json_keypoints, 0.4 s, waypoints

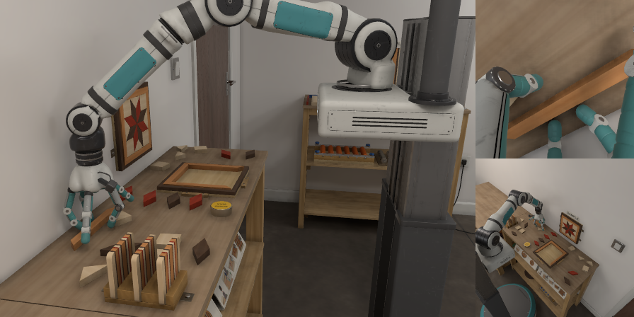R 681 248 24, 0 0 -100, 100 -1 0, 55, tips 0 -35 147, 113 -36 129, 21 29 147, -21 29 147, -113 -37 129. Base. Camera 185 1080 465, 17 -94 -30, -98 -18 0
{"arm": {"points": [681.0, 248.3, 143.7, 643.5, 247.9, 23.7, 718.4, 247.5, 23.7], "thumb": [0.0, -35.2, 146.8], "index": [112.8, -36.4, 129.3], "middle": [21.1, 28.8, 146.7], "ring": [-20.8, 28.7, 146.8], "little": [-113.2, -36.5, 128.8]}, "base": [0.0, 0.0, 0.000]}

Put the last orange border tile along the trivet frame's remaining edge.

{"arm": {"points": [681.5, 248.1, 140.2, 644.1, 247.9, 20.1, 719.4, 247.5, 20.3], "thumb": [0.0, -34.5, 146.2], "index": [112.9, -36.4, 129.6], "middle": [21.3, 28.8, 146.7], "ring": [-21.2, 29.1, 147.0], "little": [-113.0, -36.4, 129.0]}, "base": [-0.1, -0.1, 0.000]}
